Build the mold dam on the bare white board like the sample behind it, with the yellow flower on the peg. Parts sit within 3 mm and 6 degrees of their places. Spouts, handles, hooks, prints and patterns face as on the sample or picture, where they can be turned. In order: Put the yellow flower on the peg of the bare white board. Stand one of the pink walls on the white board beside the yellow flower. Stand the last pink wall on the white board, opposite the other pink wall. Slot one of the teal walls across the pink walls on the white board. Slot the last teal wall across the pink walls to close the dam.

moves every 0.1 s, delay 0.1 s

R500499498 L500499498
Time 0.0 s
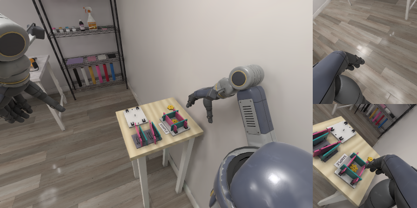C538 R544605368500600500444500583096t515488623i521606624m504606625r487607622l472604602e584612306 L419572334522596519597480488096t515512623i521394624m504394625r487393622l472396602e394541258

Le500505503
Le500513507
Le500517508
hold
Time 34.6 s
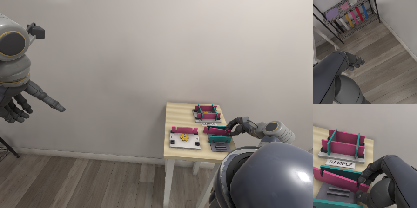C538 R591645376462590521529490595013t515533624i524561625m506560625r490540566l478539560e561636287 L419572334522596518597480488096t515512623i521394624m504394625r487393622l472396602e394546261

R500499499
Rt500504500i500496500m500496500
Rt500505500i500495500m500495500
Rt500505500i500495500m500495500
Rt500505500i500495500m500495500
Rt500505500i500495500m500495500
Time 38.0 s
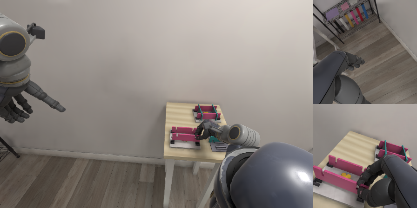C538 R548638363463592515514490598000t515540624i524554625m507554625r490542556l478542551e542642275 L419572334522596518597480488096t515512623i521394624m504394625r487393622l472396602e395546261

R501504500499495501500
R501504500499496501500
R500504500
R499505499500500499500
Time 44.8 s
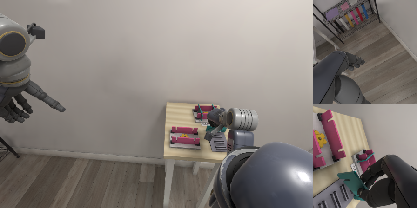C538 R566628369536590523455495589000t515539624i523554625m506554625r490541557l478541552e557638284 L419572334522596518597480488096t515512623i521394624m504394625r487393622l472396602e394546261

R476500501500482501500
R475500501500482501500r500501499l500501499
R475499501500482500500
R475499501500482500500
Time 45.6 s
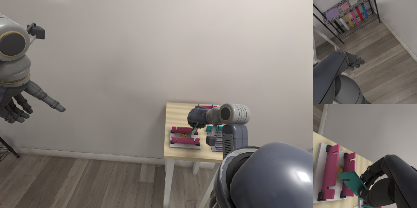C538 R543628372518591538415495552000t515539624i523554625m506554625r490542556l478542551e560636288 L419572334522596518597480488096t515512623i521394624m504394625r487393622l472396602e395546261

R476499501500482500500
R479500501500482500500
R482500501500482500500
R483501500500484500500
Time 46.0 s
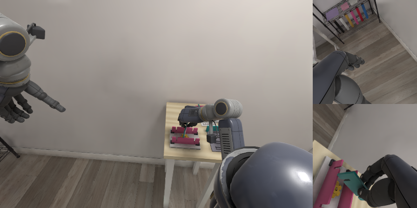C538 R533628373507591542404496527000t515539624i523554625m506554625r490542556l478542551e563634293 L419572334522596518597480488096t515512623i521394624m504394625r487393622l472396602e395546261

R482503500500486501500
R483505501501489501500
R485506501501491500500
R491504499500495500500
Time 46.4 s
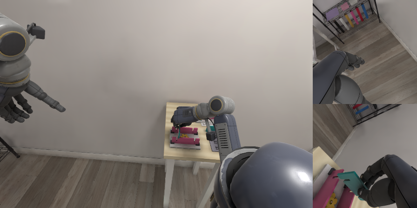C538 R526631374499590543401495509000t515539624i523554625m506554625r490542556l478542551e563633296 L419572334522596518597480488096t515512623i521394624m504394625r487393622l472396602e395546261

hold
hold
hold
R501502499501499500500
R501505499502498500500
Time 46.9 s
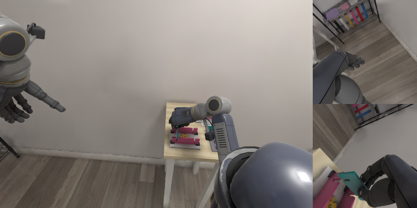C538 R525632374498590543400495507000t515539624i523554625m506554625r490542556l478542551e563633295 L419572334522596518597480488096t515512623i521394624m504394625r487393622l472396602e395546261

R500507498502498500500
R500509498
R500510499
R500510499t501519492i499490497r500501500
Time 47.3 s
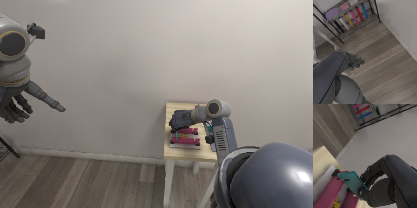C538 R525636374497590544400495505000t515539624i523554625m506554625r490542556l478542551e561635293 L419572334522596518597480488096t515512623i521394624m504394625r487393622l472396602e395546261

R500508499
R500508499
R500509498
R500509498
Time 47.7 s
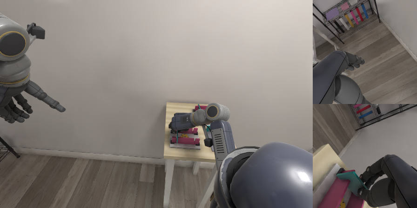C538 R525640374497590544400495505000t515539624i525554626m506554625r490543556l478542551e559636290 L419572334522596518597480488096t515512623i521394624m504394625r487393622l472396602e395546261

R500510499
R500509499
R500505499
hold
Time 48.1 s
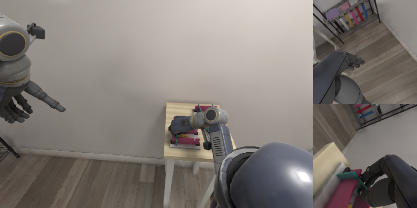C538 R525644374497590544400495505000t515539624i525554626m506554625r490543556l478542551e558637289 L419572334522596518597480488096t515512623i521394624m504394625r487393622l472396602e395546261

hold
Rt501510497i498495498m500495498
R500499499t501500500i500499500m500499500
R500498499t500498500i500502500m500502500
R500497499t500498500i500503500m500503500
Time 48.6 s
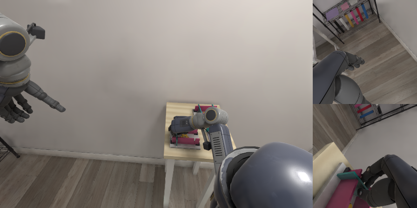C538 R525643374498590544400495505003t515537624i525555626m506555625r490543556l478542551e558637289 L419572334522596518597480488096t515512623i521394624m504394625r487393622l472396602e395546261

R500491499t500497500i500504500m500504500
R501484499500501500500t500497500i500504500m500504500
R505480500500507500500t500498500i500505500r500499502l500499501
R509480501500514500500t500499500m500502500r500498504l501497503e505498502
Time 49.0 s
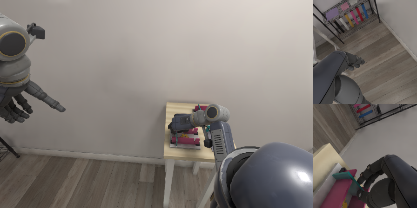C538 R526638374500590544401495510010t515534624i525559626m506559625r490543556l478542551e559636291 L419572334522596518597480488096t515512623i521394624m504394625r487393622l472396602e395546261

R513484502500517500500t500499500i499502499r500499503l500499504
R515489502500516500500r500499506l501498504
R517494502500517500500m501501500r500499505l501499506
R519497503500518500500
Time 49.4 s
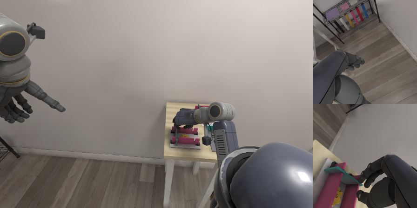C538 R533633375511590542406495534012t515534624i524561625m506560625r490541563l479539556e559636290 L419572334522596518597480488096t515512623i521394624m504394625r487393622l472396602e395546261

R520499504500518500500i500499500r500499503
R521500504500518500500r500500502
R522499504500518500500
R522499505500518500500
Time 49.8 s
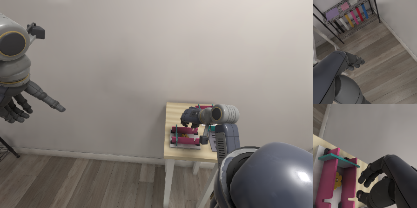C538 R543633377521590538419494559012t515533624i524560625m507561625r490540566l479539559e558637288 L419572334522596518597480488096t515512623i521394624m504394625r487393622l472396602e395546261

R522499505500518500500
R521499504500517500500
R521499504500517499500
R522499505500518499500
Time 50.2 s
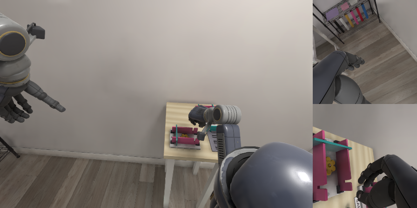C538 R553633379530590530438495578012t515533624i524560625m507561625r490540566l479539559e557637288 L419572334522596518597480488096t515512623i521394624m504394625r487393622l472396602e395546261

R522499505500518500500
R522499505500518500500
R521499504500518500500e504497504
R519499504501518500500e504497505
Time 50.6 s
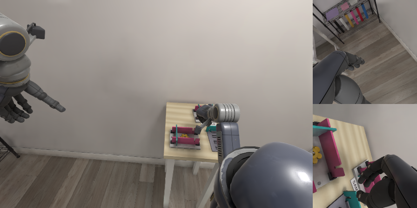C538 R563633382537591520462495592012t515533624i524560625m507561625r490540566l479539559e558636290 L419572334522596518597480488096t515512623i521394624m504394625r487393622l472396602e394546261

R517500504501517499500
R516502503500516499500
R520505504499516500500
R523507505500516500500
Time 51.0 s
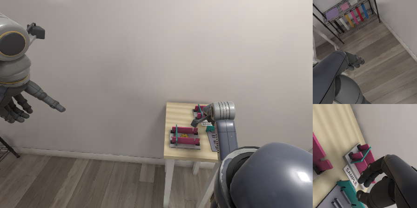C538 R571635383541591510487496599012t515533624i524560625m507561625r490540566l479539559e559635292 L419572334522596518597480488096t515512623i521394624m504394625r487393622l472396602e395546261

R521507504500515500500
R516507503500512500500
R508503501500507500500
hold
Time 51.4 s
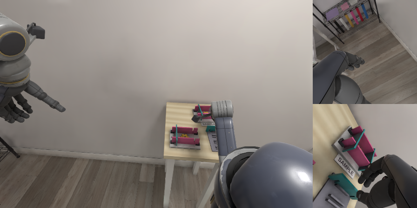C538 R578638385542591502505496600012t515533624i524560625m507561625r490540566l479539559e559635294 L419572334522596518597480488096t515512623i521394624m504394625r487393622l472396602e394546261

hold
hold
hold
R500504499501500499500
R499509498
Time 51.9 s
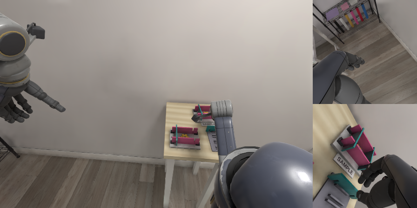C538 R578638385543590502505495600012t515533624i524560625m507561625r490540566l479539559e558635294 L419572334522596518597480488096t515512623i521394624m504394625r487393622l472396602e394546261

R499511498
R500511499
R500511499
R500509498
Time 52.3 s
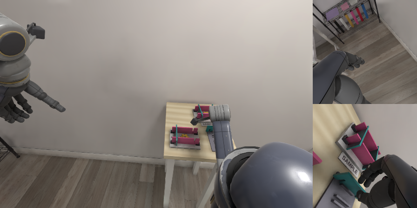C538 R578643385543590502505495600012t515533624i524560625m507561625r490540566l479539559e556637291 L419572334522596518597480488096t515512623i521394624m504394625r487393622l472396602e394546261

R500505498
hold
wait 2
Rt500504500i500496500m500495500
hold
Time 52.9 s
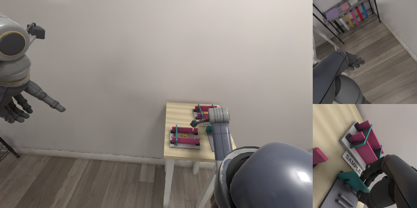C538 R578645385543590503505495600012t515533624i524560625m507561625r490540566l479539559e556637290 L419572334522596518597480488096t515512623i521394624m504394625r487393622l472396602e394546261

Rt500504500m500495500
Rt500504500i500496500m500494500
Rt500504500i500496500m500495500
Rt500499500i500496500m500499499
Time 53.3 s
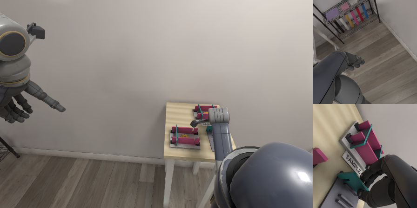C538 R578645385543590503505495600003t515537624i524556625m507555626r490540566l479539559e556637290 L419572334522596518597480488096t515512623i521394624m504394625r487393622l472396602e394546261

Rt500504498i500499499m499497498
R500499499t501513496i499496498m499494497r500500498l500501498
Rt502521492i498493497m499491496r500500497l500500497
Rt502522491i498491496m499490495l501500497
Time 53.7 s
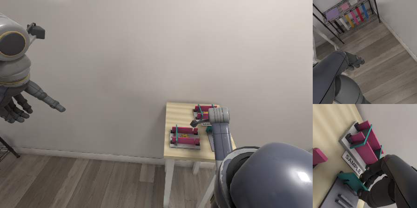C538 R578645385543590503505495600001t515538624i524554625m506554625r490540565l479539558e556637290 L419572334522596518597480488096t515512623i521394624m504394625r487393622l472396602e394546261

R499495499m499489494r500500497l501500497
R499487499t502520492r500500497
R499481498500496500500l500500498
R499480497500490500500r500500497l500500498
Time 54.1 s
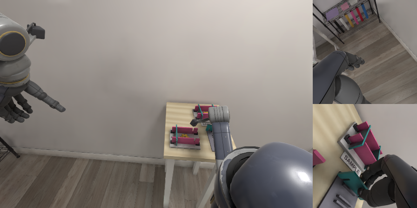C538 R578642385543590503504495600000t515539624i524554625m506554625r490540561l479539555e557636292 L419572334522596518597480488096t515512623i521394624m504394625r487393622l472396602e394546261

R499481497500486500500
R498480497500483500500m499489495r500501497l500501498e513495501
R496481496500482500500
R493483494500482500500
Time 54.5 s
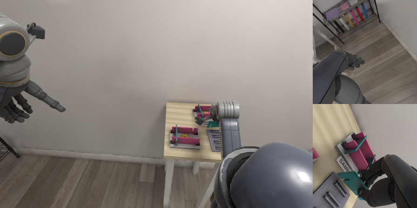C538 R577633384542590512481495598000t515539624i524554625m507554625r491540558l479540553e562634292 L419572334522596518597480488096t515512623i521394624m504394625r487393622l472396602e394546261

R491486494500483500500r499501499l500501499
R490491493500483501500
R490495493500482501500
R488497492500482500500r500501499l500501499
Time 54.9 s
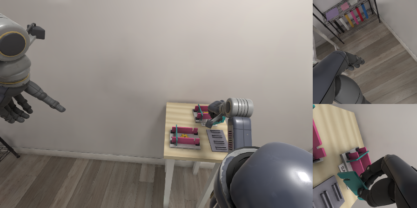C538 R573629383536590523456495590000t515539624i524554625m507553626r490541557l478541552e564634292 L419572334522596518597480488096t515512623i521394624m504394625r487393622l472396602e394546261

R486498492500483500500
R484499491500483500500
R483499491500482500500
R483499491500482501500
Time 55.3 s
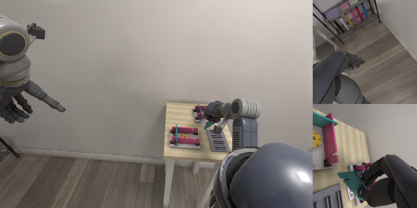C538 R566628380529590532434495575000t515539624i524554625m507553626r490542556l478542551e564634291 L419572334522596518597480488096t515512623i521394624m504394625r487393622l472396602e394546261

R484499491500483501500
R484499491500483500500e506498500
R484499491500482500500
R484499492500482500500
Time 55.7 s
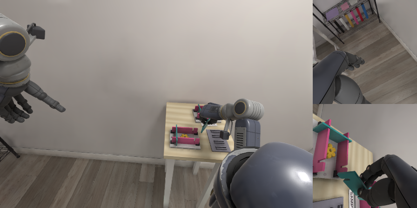C538 R559628377520590539416495554000t515539624i524554625m507553626r490542556l478542551e566633290 L419572334522596518597480488096t515512623i521394624m504394625r487393622l472396602e394546261

R485499492500482500500
R488500493500483500500
R489501494500483500500
R488502493500484500500
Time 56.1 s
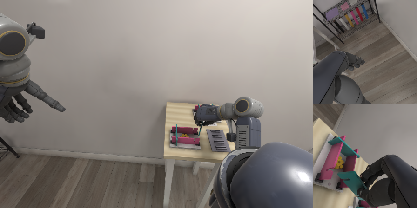C538 R552628374509590543405495530000t515539624i524554625m507553626r490542556l478542551e568632292 L419572334522596518597480488096t515512623i521394624m504394625r487393622l472396602e395546261

R487504493499486501500
R488506494499488501500
R492506495500491500500
R496502497
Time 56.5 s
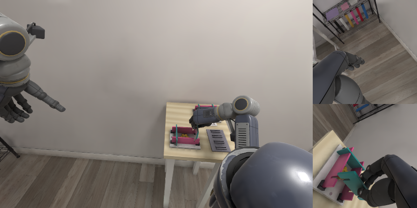C538 R547631372499590543401495510000t515539624i524554625m507553626r490542556l478542551e568632293 L419572334522596518597480488096t515512623i521394624m504394625r487393622l472396602e394546261

R499500498500499500500
hold
hold
R500499498502499499500
R499500498504498498500
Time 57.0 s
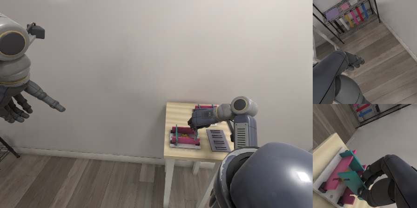C538 R546631372498590543400495507000t515539624i524554625m507553626r490542556l478542551e567632292 L419572334522596518597480488096t515512623i521394624m504394625r487393622l472396602e394546261

R499501498503498499500
R500503499
R500506499501500500500
R500509499
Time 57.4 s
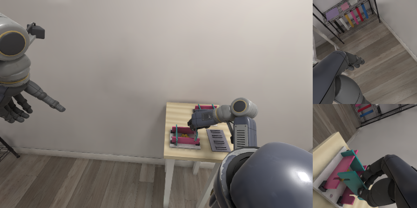C538 R546632372499589546400496505000t515539624i524554625m507553626r490542556l478542551e566633291 L419572334522596518597480488096t515512623i521394624m504394625r487393622l472396602e395546261

R500510498
R500510498
R500509499
R499508499
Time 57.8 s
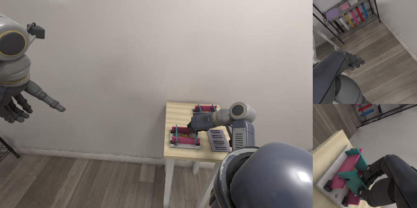C538 R546637372499588547400496505000t515539624i524554625m507553626r490542556l478542551e564634289 L419572334522596518597480488096t515512623i521394624m504394625r487393622l472396602e394546261

R499508499
R500509498
R500510498
R500509499
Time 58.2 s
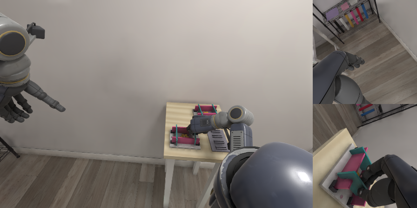C538 R546642372499588547400496505000t515539624i524554625m507553626r490542556l478542551e562636287 L419572334522596518597480488096t515512623i521394624m504394625r487393622l472396602e394546261

R500505499
hold
hold
Rt501510496i499495498m499494497
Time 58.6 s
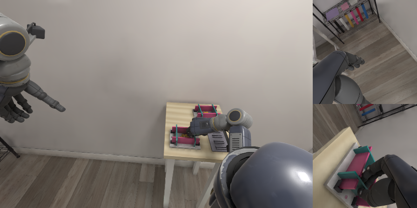C538 R546643372499588547400496505001t515538624i524554625m506554626r490542556l478542551e561636286 L419572334522596518597480488096t515512623i521394624m504394625r487393622l472396602e395546261

R500499499t499500500i500499500m500499500
R500498499t500498500i500502500m500501500
R500496499t500498500i500503500m500503500
R500490499t500497500i500504500m500504500
R500484498t500492500i500508500m500511499r500499502l500499501e509494505
R501480497t500488500i500513500m500514499r500497503l500500503
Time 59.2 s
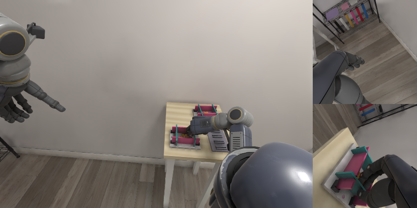C538 R546640372499588547400496505010t515534624i524559625m507559626r490542556l478542551e563635288 L419572334522596518597480488096t515512623i521394624m504394625r487393622l472396602e395546261

R503479495500501500500r500499506l500499504
R509477490500507500500m500506500r500499504l501498506
R515476485500513500500t500497500r500500503
R519475481500516500500r500500502l500499502
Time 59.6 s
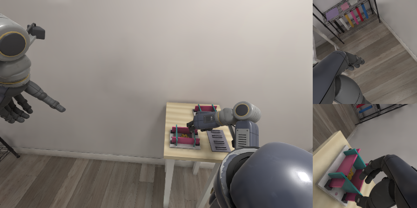C538 R550630368504588547401496515030t515524624i524570625m507570625r490540562l479539557e565634288 L419572334522596518597480488096t515512623i521394624m504394625r487393622l472396602e394546261

R519475479500515500500r500500502l500500502
R515480483500512500500r500500502
R511487489500509500500r500500502
R505493494r500500502l501500501
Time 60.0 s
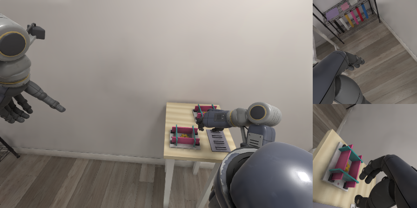C538 R557622361512588545406496533031t515524624i524570625m507570625r490540564l478539559e566634286 L419572334522596518597480488096t515512623i521394624m504394625r487393622l472396602e394546261

Rr500500502
R500499499
hold
hold
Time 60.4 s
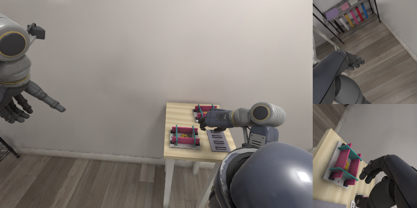C538 R558621361513588545406496534031t515524624i524570625m507570625r490540566l479539559e566634286 L419572334522596518597480488096t515512623i521394624m504394625r487393622l472396602e394546261

hold
hold
hold
hold
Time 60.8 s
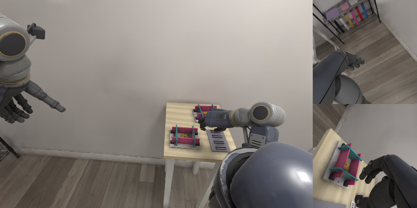C538 R558621361513588545406496534031t515524624i524570625m507570625r490540566l479539559e566634286 L419572334522596518597480488096t515512623i521394624m504394625r487393622l472396602e394546261

hold
hold
hold
hold
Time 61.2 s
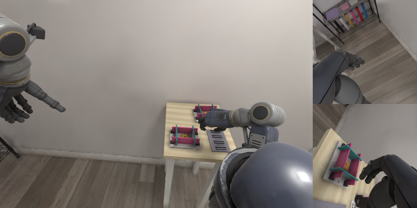C538 R558621361513588545406496534031t515524624i524570625m507570625r490540566l479539559e566634286 L419572334522596518597480488096t515512623i521394624m504394625r487393622l472396602e394546261

done
